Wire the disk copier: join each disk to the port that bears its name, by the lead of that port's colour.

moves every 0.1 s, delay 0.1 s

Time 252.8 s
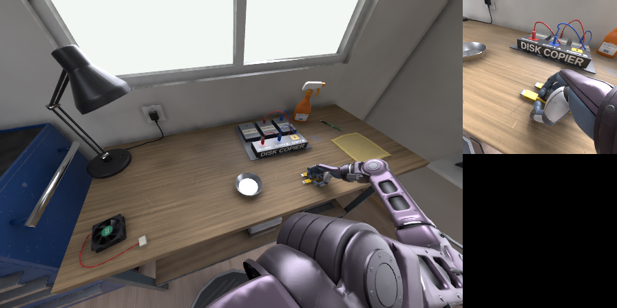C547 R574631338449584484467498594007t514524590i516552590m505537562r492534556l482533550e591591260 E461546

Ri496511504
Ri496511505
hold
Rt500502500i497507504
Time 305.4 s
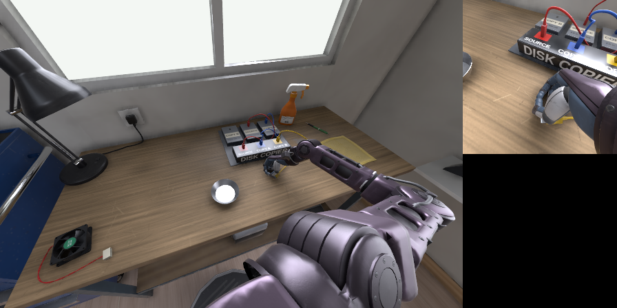C547 R531632345462584461464526590000t515533590i516542591m505537555r492535549l482535544e590582284 E461546

R508481503502495502500t499484501i497520501m500500505r500497503l501498504
R516484506504489505500t499483501i497520500r500499505l500499503
R523489509507484508500t499488501m500500504r500501503
R527492511508482510500t499494499r500501503l500500501
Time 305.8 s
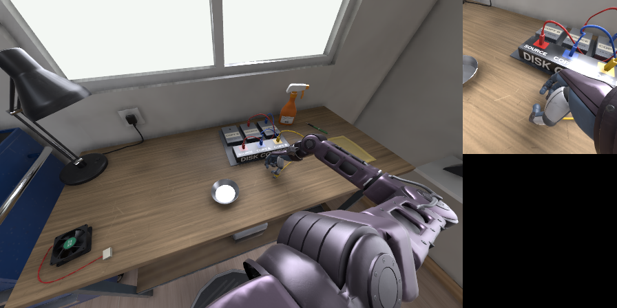C547 R536626347462583460454521587021t513516591i514563592m506537560r492533554l482533548e590582283 E461546

R527493511508482509500t500498499i500502500l500500501e495502510
R525494510507483508500l500500501e497493515
R521495508506486506500l500500501e498489515
R515496506504490505500l501499501e498490512
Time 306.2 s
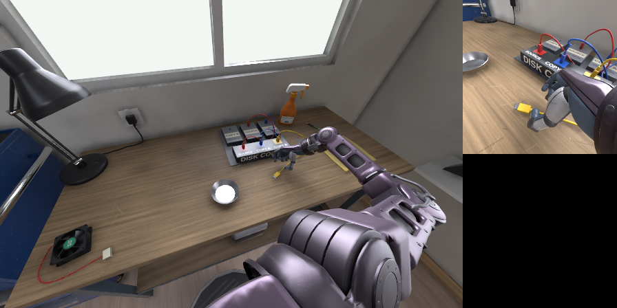C547 R546623351461583459434505575026t513513590i513566591m506537562r492534556l482533549e589581288 E461546

R509497503503494503500
hold
hold
R499500500
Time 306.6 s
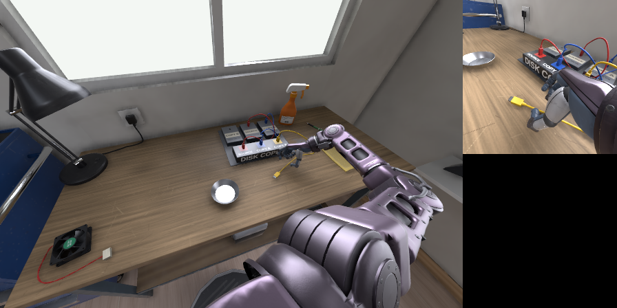C547 R550622352461582459428500570026t513513590i513566591m506537562r492534556l482532550e588580289 E461546

hold
hold
R498501498i500499500
R492506493501500499500t500504500i500495500e503499494
R486511486502501498500e505502488
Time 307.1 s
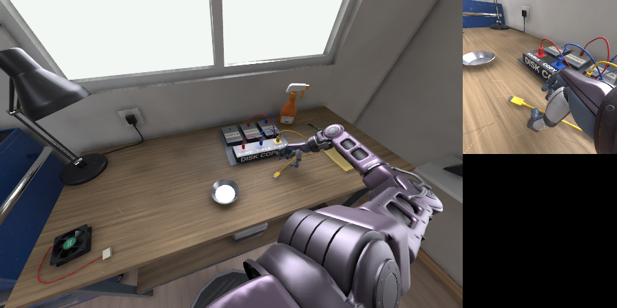C547 R549623351461583460428500570024t513514590i513564591m506537562r492534556l482532550e589580289 E461546

R482516482503501497500e505506483
R482518482503501498500e503509484
R486519487t501501500
R492517493t500497500i500499500
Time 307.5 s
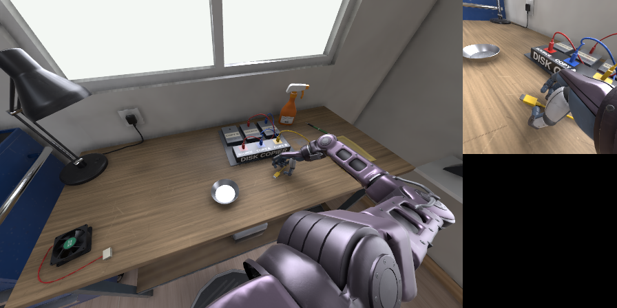C547 R543630345463585463429500570019t513517590i514561591m506537562r492534556l482532550e590583283 E461546

R496511498t500502499i501494498m500500499r500500499
Rt500501500i500499500m499500500r499500500
R499502499500500499500t500504500i501497499m500500499r500500499
Rt499501501i499503501m500500501r500501500
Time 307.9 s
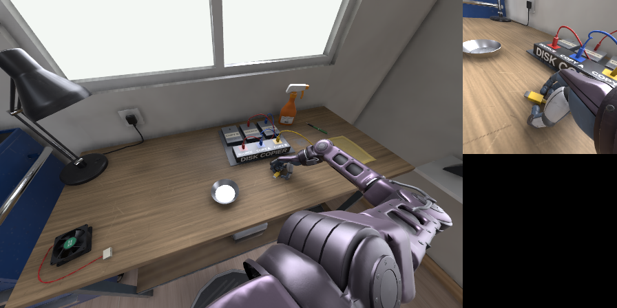C547 R542633345463585463429500571017t515518590i514558591m505537562r491534555l482532550e590584283 E461546

Ri499504501r500501500
Rt499504501i500497501
R499502501
Rt500505501r500499500
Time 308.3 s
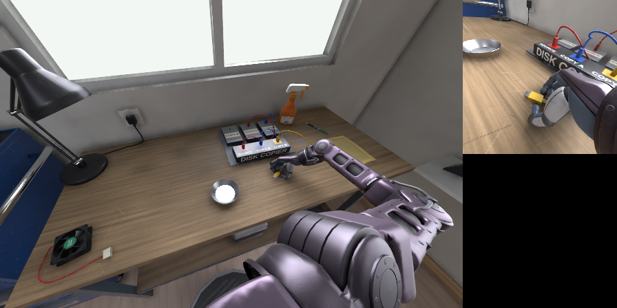C547 R542632345463585463429500571014t515520590i514556591m505537563r492534555l482532550e590584283 E461546

Ri500496500
Rt499504500i500496500
Ri501496501
Rt499503500i501496501
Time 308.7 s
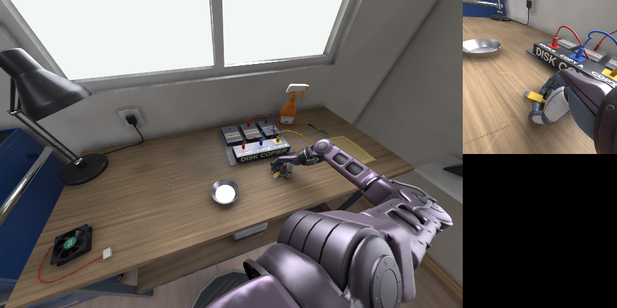C547 R542632345463585463429500571008t516524590i515552591m505537563r492533555l482532550e590584283 E461546

Rt499503500i501496500
Rt499500500i499500500
Rt499502499i500498499m500500499r500500499
Rt499505498i500495498m500500497r500500497l500500498
hold
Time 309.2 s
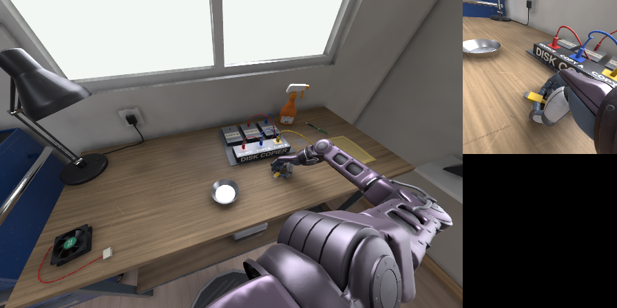C547 R542633345463585463429500571006t516525590i515550591m505537562r492533555l482532550e590584283 E461546

Rt500505498i501494498m500500497l501500498
Rm500500497r500500498l501501498
Rt500505498r500500498
R499502499m500500497r500500498l500500498
hold
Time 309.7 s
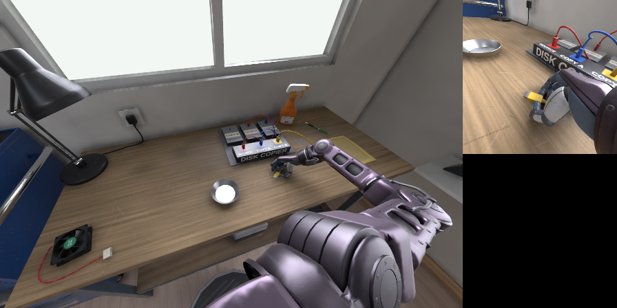C547 R542633345463585463429500571005t516525590i516550591m505537556r492533551l482533546e590584283 E461546

Rm500500497r500500498l500500498
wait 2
R498493500500500499500t500508497i501491496m500501499r500501499l500501499
R497483500501501498500t500511495i502489494m500501499
R495474502505502497500t500510496i502490495r500501499
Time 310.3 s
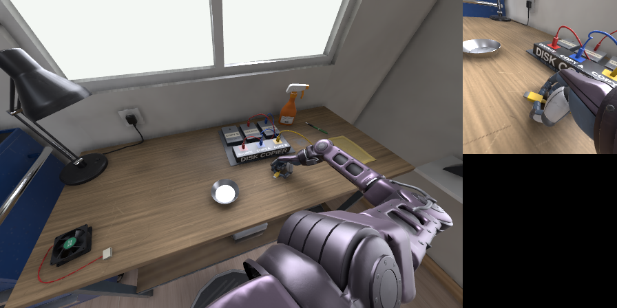C547 R542631345464586464429500571006t515525590i515550592m505537554r492534549l482534544e591583282 E461546

R493471503510502497500t500507498i501493497m500500499l500501499
R491472506515503498500t500505498i500494497r500501499e501508487
R490475507518504499500e499514484
R489478507520505499500
